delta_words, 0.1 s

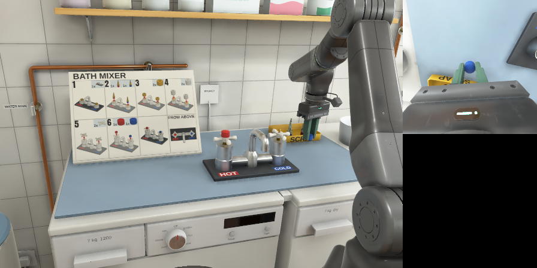R 395 398 1059, 0 100 1, -84 0 -54, 25. Base. Camera 471, 1 36 93, 100 -3 0

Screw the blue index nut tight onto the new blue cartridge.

R left 30 up 33 near 25 ccw 17 close 25 B500500500
